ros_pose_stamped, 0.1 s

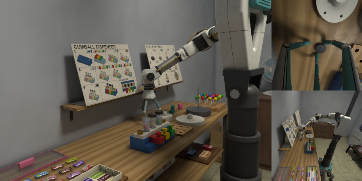R 632 -185 814, 0 0 -100, -98 18 0, 55, tips 0 -34 200, 29 18 199, -29 17 200. Base. Camera -308 808 1235, 72 -68 -16, -69 -72 -4
pose: {position: {x: 0.6324, y: -0.1848, z: 0.8141}, orientation: {x: 0.639, y: -0.770, z: 0.000, w: 0.000}}
gripper: {position: 0.0547}
thumb: {thumb_x: 0.0000, thumb_y: -0.0337, thumb_z: 0.1997}
index: {index_x: 0.0291, index_y: 0.0177, index_z: 0.1993}
middle: {middle_x: -0.0289, middle_y: 0.0173, middle_z: 0.1996}
base: {forward: 0.0000, left: 0.0000, turn_left: 0.000}

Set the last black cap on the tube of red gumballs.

pose: {position: {x: 0.6238, y: -0.1825, z: 0.8136}, orientation: {x: 0.638, y: -0.770, z: -0.001, w: 0.000}}
gripper: {position: 0.0549}
thumb: {thumb_x: 0.0000, thumb_y: -0.0344, thumb_z: 0.1997}
index: {index_x: 0.0291, index_y: 0.0167, index_z: 0.1993}
middle: {middle_x: -0.0291, middle_y: 0.0170, middle_z: 0.1998}
base: {forward: 0.0000, left: -0.0001, turn_left: 0.000}
